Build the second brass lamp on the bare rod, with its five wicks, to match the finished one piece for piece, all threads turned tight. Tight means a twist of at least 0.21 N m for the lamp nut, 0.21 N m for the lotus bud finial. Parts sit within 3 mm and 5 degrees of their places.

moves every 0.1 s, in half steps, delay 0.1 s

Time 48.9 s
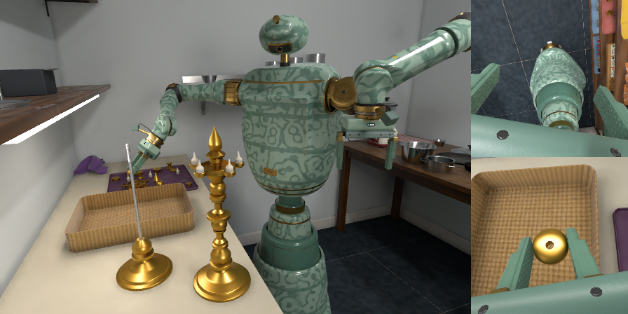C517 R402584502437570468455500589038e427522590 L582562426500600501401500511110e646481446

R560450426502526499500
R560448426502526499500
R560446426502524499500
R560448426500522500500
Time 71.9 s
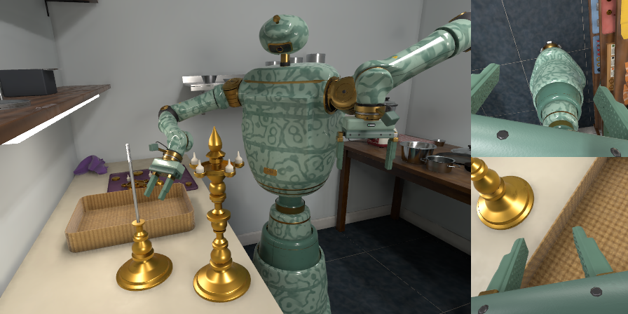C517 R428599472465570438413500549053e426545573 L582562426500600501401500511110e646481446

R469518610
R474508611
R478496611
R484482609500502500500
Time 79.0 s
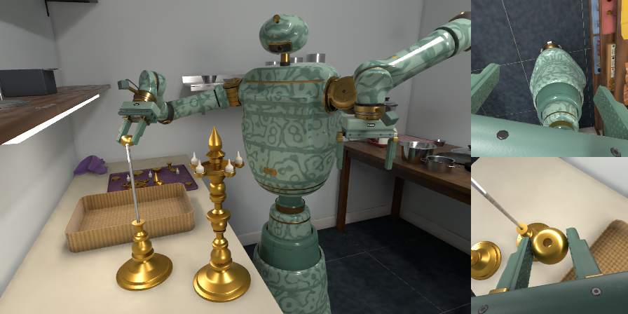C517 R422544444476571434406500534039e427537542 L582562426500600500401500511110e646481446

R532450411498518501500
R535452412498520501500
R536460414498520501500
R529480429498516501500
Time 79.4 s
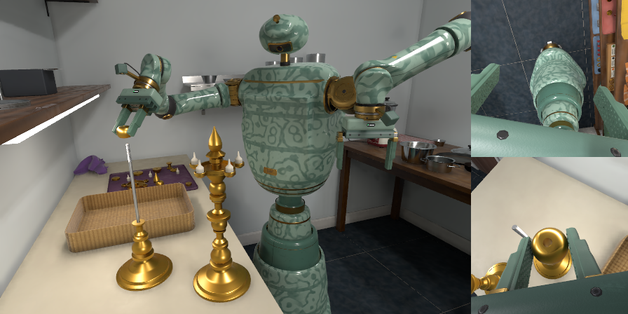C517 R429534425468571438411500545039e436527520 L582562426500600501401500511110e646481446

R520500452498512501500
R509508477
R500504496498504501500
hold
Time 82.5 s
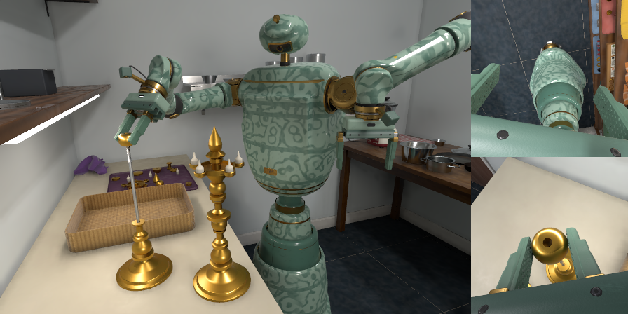C517 R433538416463571440415500552039e440528514 L582562426500600501401500511110e646481446

R501536502
R501560502
R501578502
R501590502
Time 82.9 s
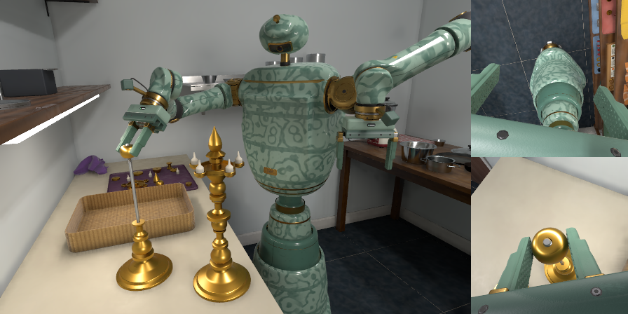C517 R433550416463571440415500552039e440535516 L582562426500600501401500511110e646481446

R501592502
R501592502
R501590502
R501590502
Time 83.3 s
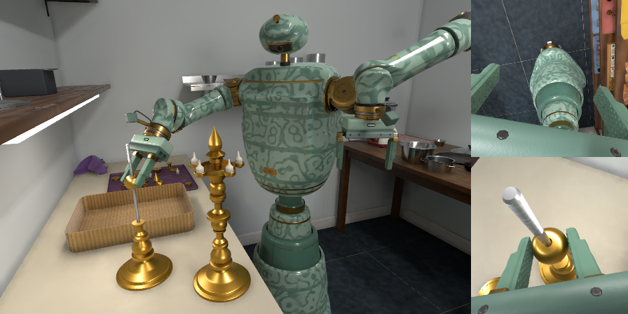C517 R433573416463571440415500552039e441545519 L582562426500600501401500511110e646481446

R503588501
R503576501
R501552502
R501534502
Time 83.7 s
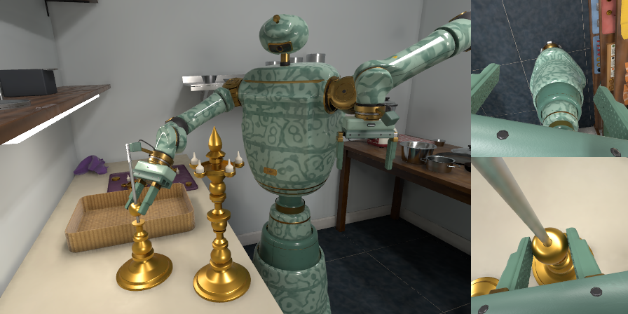C517 R433587416463571440415500552039e443552521 L582562426500600501401500511110e646481446

R501522502
R503514501
hold
hold
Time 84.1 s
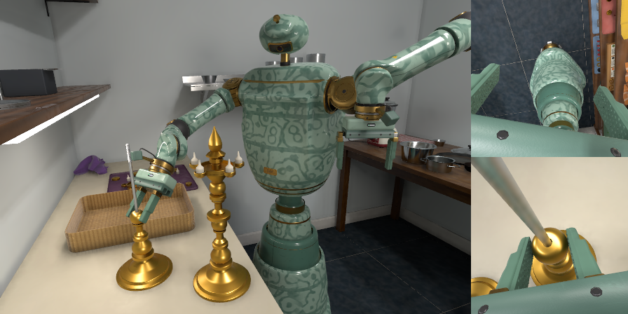C517 R433590416463571440415499552039e443554521 L582562426500600501401500511110e646481446

hold
R500498500500500500500
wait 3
R500500500500500500513
hold
hold
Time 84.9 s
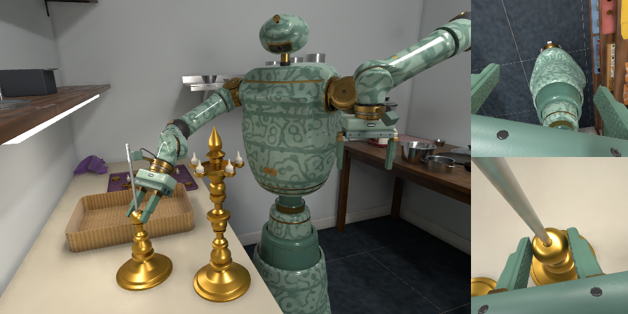C517 R433590416463571440415499552052e443554521 L582562426500600501401500511110e646481446

R501498502
hold
R512490519499500498500
R522480541
R524470564
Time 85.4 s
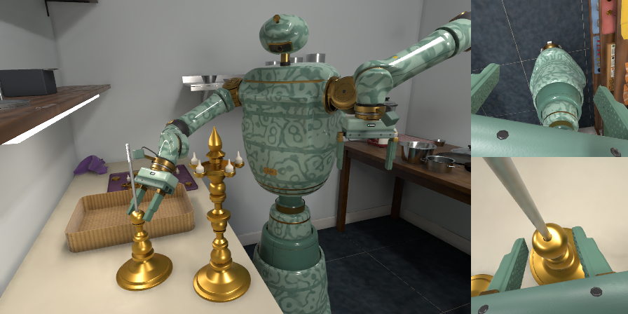C517 R436588420463571439415500552052e441554524 L582563426500600501401500511110e646481446

R519466583500502500519
R498472597500506500500
R478482607502508499500
R462490609502510499500
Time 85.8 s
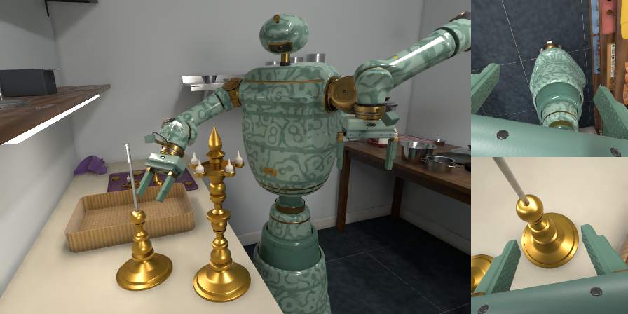C517 R435582442461570441417500556071e434555540 L582562426500600501401500511110e646481446

R453494608502510499500
R449500607502510499500
R446502606502510499500
R445504604502512499500
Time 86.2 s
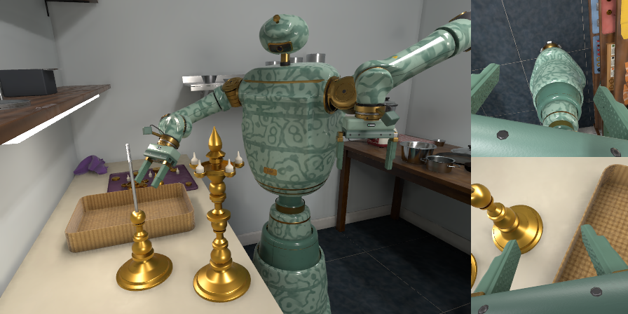C517 R424582464457571444421500561071e428552561 L582562426500600501401500511110e646481446

R445506604500512500500
R445506604500512500500
R446506606502510499500
R448504605502510499500
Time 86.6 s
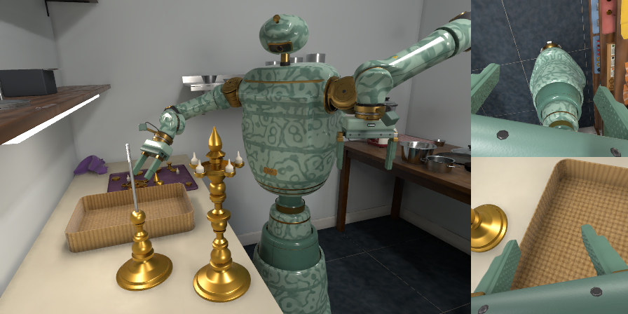C517 R414583484453571447426501567071e428544584 L582562426500600501401500511110e646481446

R450504605500512500500
R452504606501512502500
R452504606503512501500
R454506605502512499500
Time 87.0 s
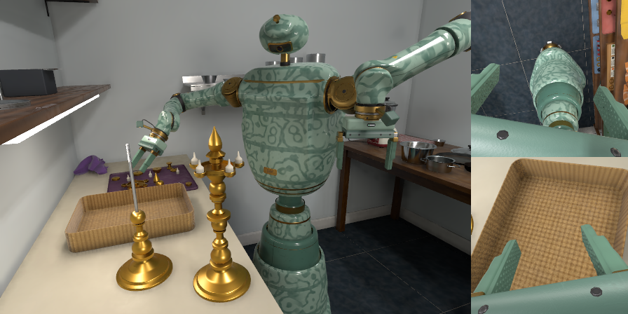C517 R403584509448571452433500574071e434531604 L582562426500600501401500511110e646481446

R455506607500512500500
R456506609500512500500
R456506609500512500500
R456508609500514500500
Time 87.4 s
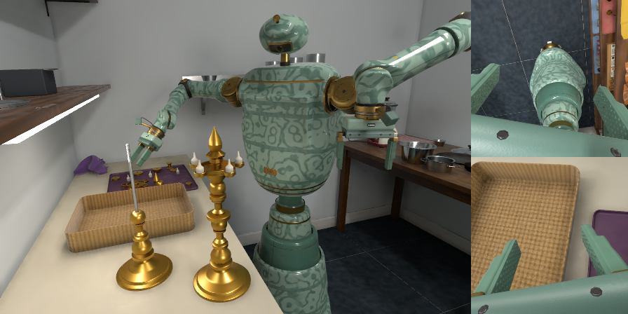C517 R394585529444571456438500579071e442515616 L582562426500600501401500511110e646481446

R456510609500516500500
R458514608502518499500e533464524
R458516608502520499500e530478523
R458520608500524500500
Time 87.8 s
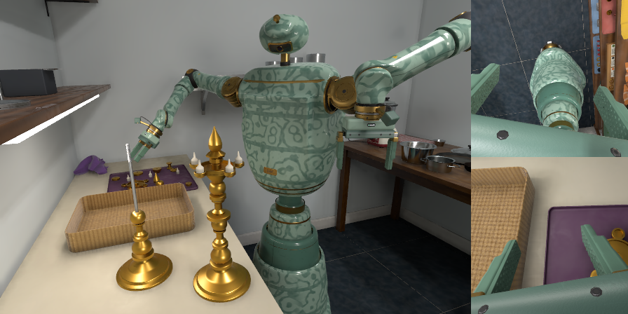C517 R385588552439571464449500586071e450507622 L582562426500600501401500511110e646481446

R458524610500528500500
R458526610500530500500
R459528607500532500500
R462532609502534499500
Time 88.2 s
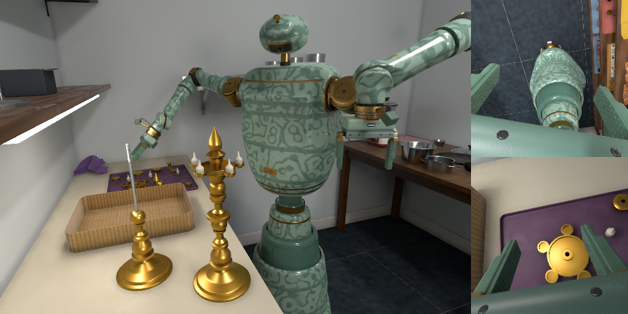C517 R375595578432571479471501596071e453506624 L582562426500600501401500511110e646481446

R461536607502538499500
R462540604500540500500e494530502
R464542603501540502500
R466546603503538501500
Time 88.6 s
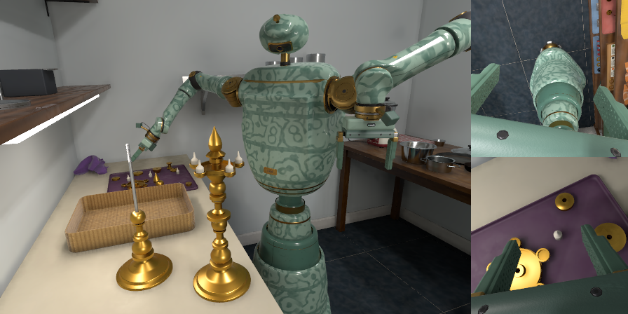C517 R368602598429571496496501600071e452511624 L582562426500600501401500511110e646481446

R467552598502538499500
R472554579502532499500
R482552554502522499500
R493534526500512500500
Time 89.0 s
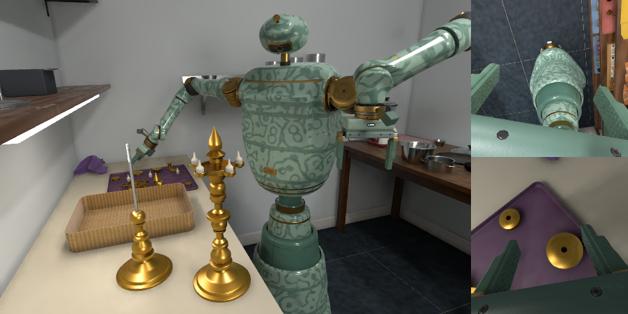C517 R362613615431571512518500598071e446519620 L582562426500600501401500511110e646481446

hold
hold
hold
hold
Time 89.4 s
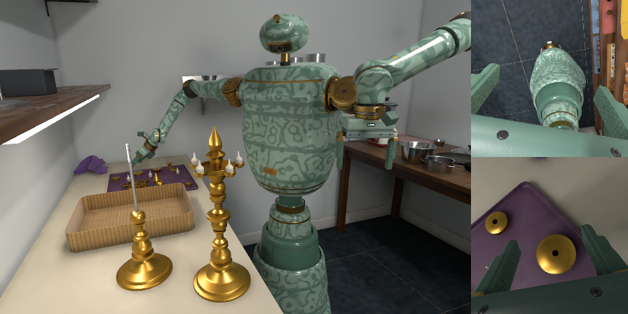C517 R362615616431571514520500598071e445520619 L582562426500600501401500511110e646481446

hold
hold
R499502498
hold
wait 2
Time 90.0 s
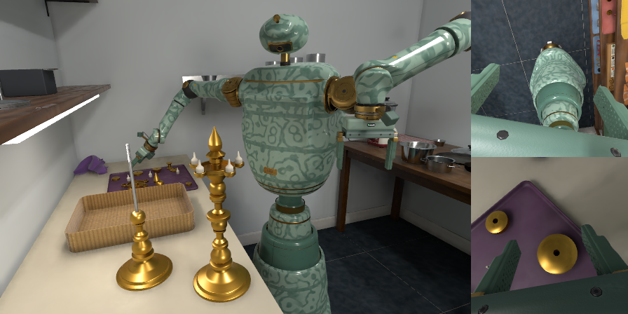C517 R362615616431571514520500598071e445520619 L582562426500600501401500511110e646481446

R503518501
R503538501
R502546499
R502546499
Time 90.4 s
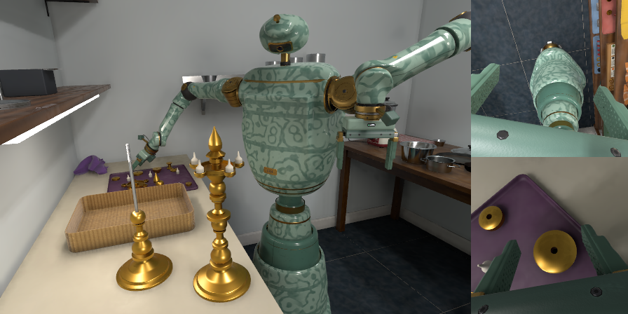C517 R362623616431571513520501598071e442524616 L582562426500600501401500511110e646481446

R502536499
R502524499
R501512502
R501504502
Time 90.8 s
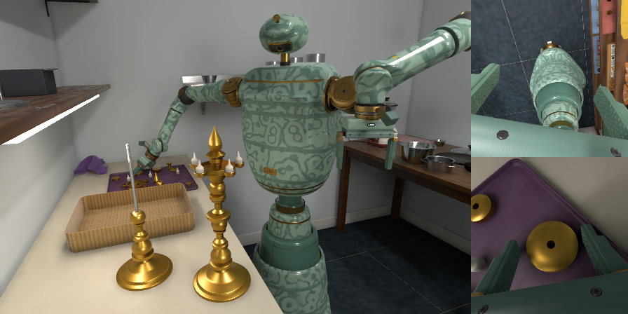C517 R362627616431571513520501598071e440528613 L582562426500600501401500511110e646481446

hold
R502500499500500500460
R500500500500500500460
R500500500502500499460
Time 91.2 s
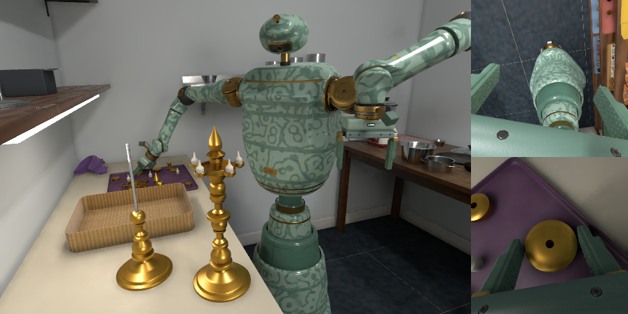C517 R363628616431571514520500598057e440528613 L582562426500600501401500511110e646481446

R500500500500500500490
R500500500500500500490
R500500500500500500490
hold
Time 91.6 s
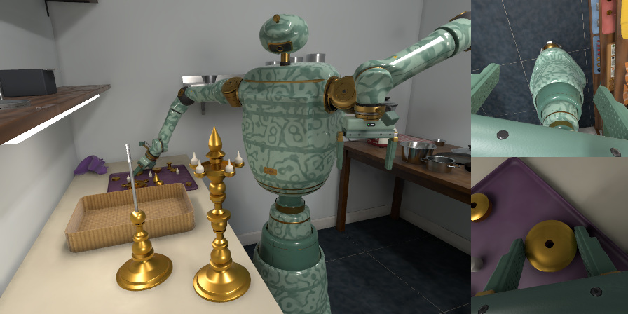C517 R363628616431571514520500598057e440528613 L582562426500600501401500511110e646481446

hold
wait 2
R500472496
R502446489500498500500
R512426463501494502500
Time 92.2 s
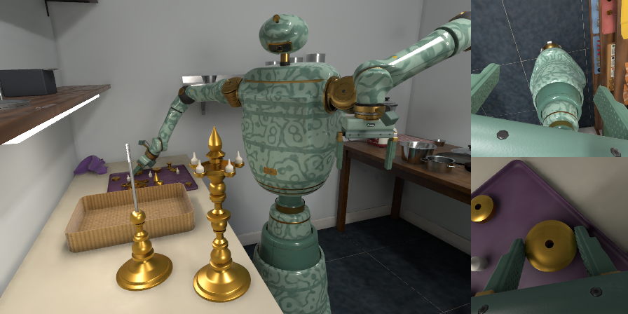C517 R363623615431571514519500598057e442524616 L582562426500600501401500511110e646481446

R519424433501490502500
R525436409500488500500
R527452398500486500500e516486515
R529464391499484503500
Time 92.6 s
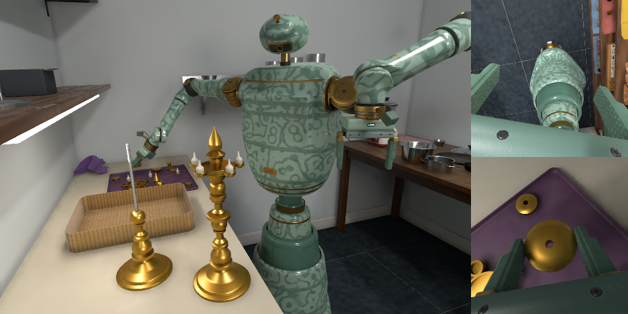C517 R368610597430571508511499599057e447517621 L582562426500600501401500511110e646481446

R530472388499484503500
R533476389500484500500
R533476389500484500500
R532474387498484501500
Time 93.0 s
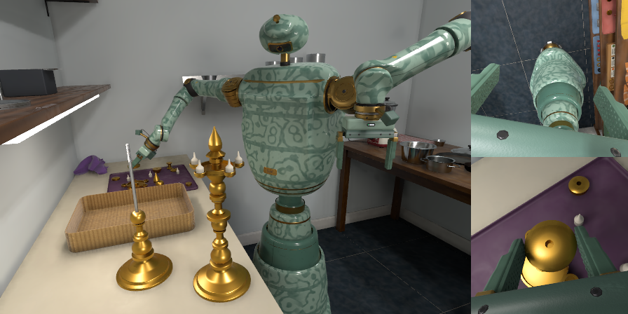C517 R375605574429571500500499600057e445519619 L582562426500600501401500511110e646481446

R531470390498482501500
R532464392500480500500
R532460392500480500500
R530456394500480500500
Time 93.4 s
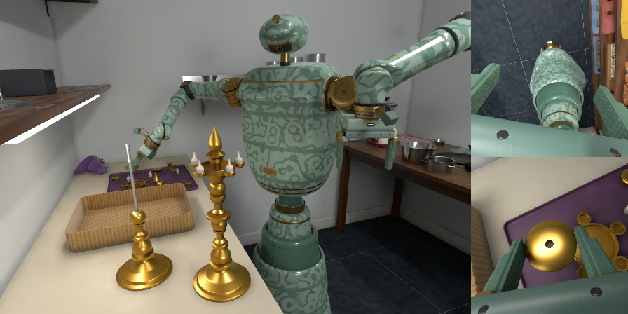C517 R381598551430571491486500599057e441522615 L582562426500600501401500511110e646481446

R529452397498478501500
R530446399498476501500
R529440401500476500500
R530436403500476500500
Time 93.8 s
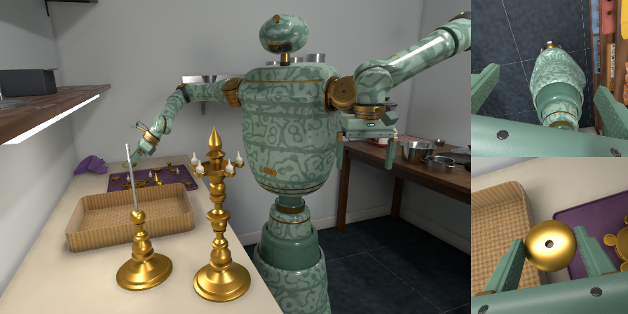C517 R387587529433571479470500595057e436525608 L582562426500600501401500511110e646481446

R528436404498474501500
R530436405498474501500
R532436404498476501500e471502447
R534436404500478500500
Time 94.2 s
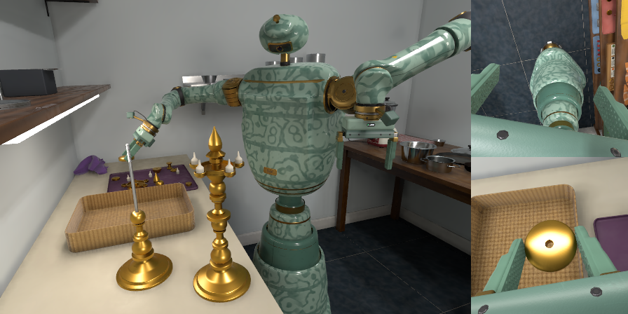C517 R395572506439571465451500587057e430527599 L582562426500600501401500511110e646481446

R534438404501478502500
R537444405500478500500
R538446404498480501500
R540446403498482501500
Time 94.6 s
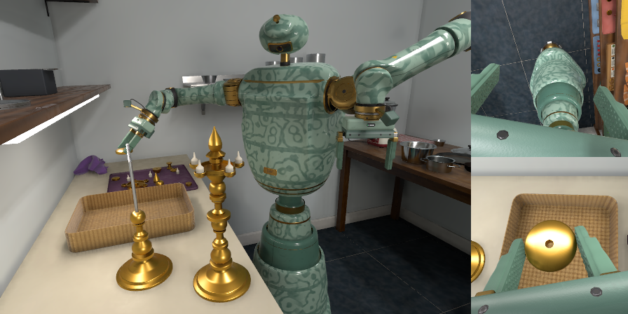C517 R401561488444571458440500580057e425527583 L582562426500600501401500511110e646481446

R542446403498482501500
R544448402498484501500
R545450404498484501500
R545452404500484500500
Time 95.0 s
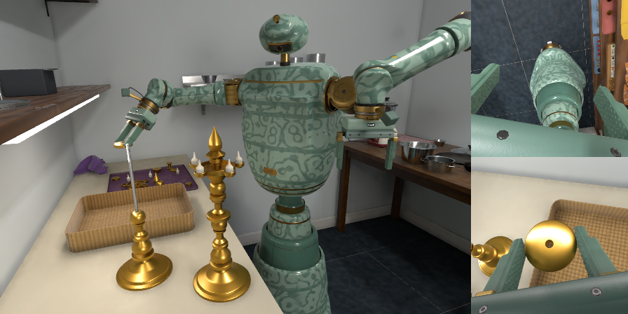C517 R410551467449571451431500572057e422525563 L582562426500600501401500511110e646481446

R545454404500484500500e508474407
R546454401498486501500
R547456403498486501500
R549458402498486501500
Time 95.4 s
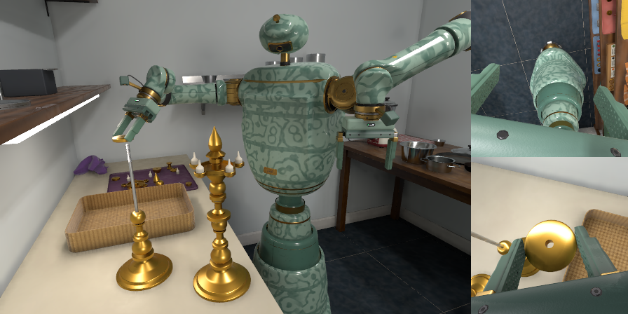C517 R420542446455571446423500564057e425520543 L582562426500600501401500511110e646480446

R549458402498486501500
R548462401498486501500
R547468403498486501500
R538482419498488501500
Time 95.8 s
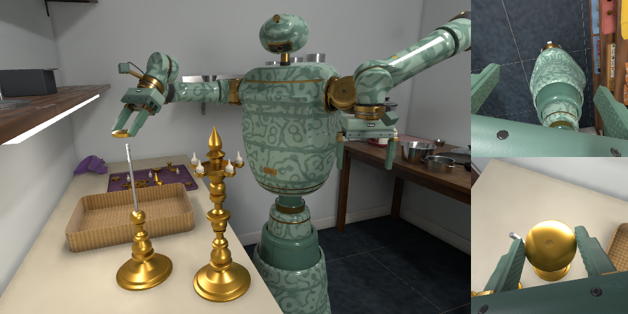C517 R430535424461572442417500556057e434516523 L582562426500600501401500511110e646480446

R529496442496490501500
R515502471
hold
hold
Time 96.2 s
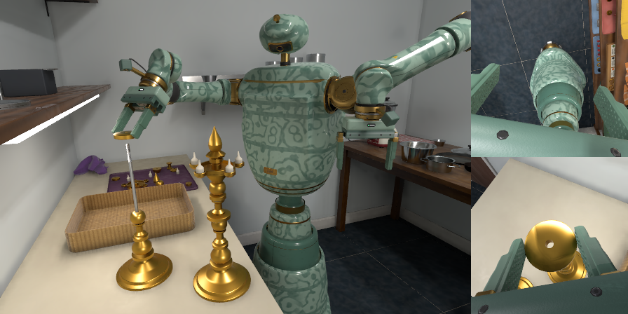C517 R434534416463571440415500552057e438516517 L582562426500600501401500511110e646480446

R499498503
hold
hold
hold
R499496503
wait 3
R501506504
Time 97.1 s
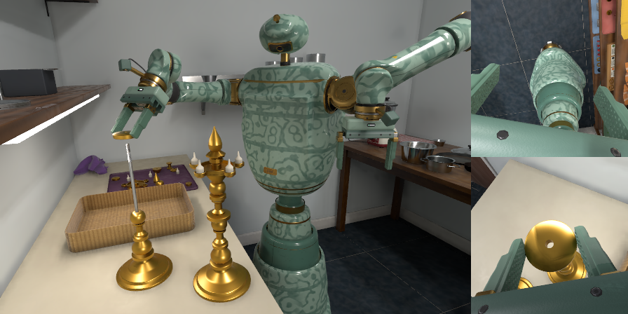C517 R433534416463571440415500552057e438516517 L582562426500600501401500511110e646481446

R501514504
R501516502
R501512502
R503510501
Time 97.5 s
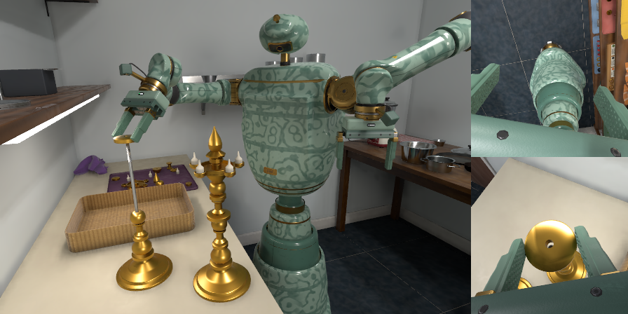C517 R433538417463571440415500552057e437518518 L582562426500600501401500511110e646481446

R503508501
R501506502
hold
hold
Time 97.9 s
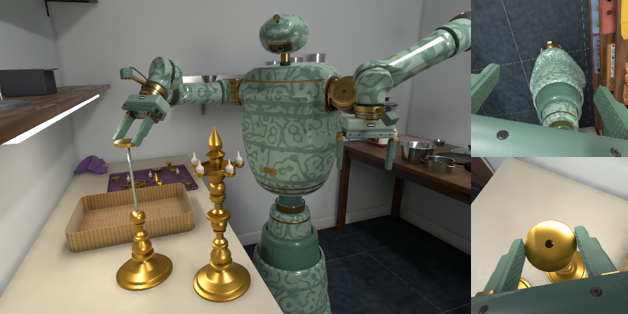C517 R433539417463571440415500552057e437519518 L582562426500600501401500511110e646481446

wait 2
R501522502
R501552502
R501578502
R501590502
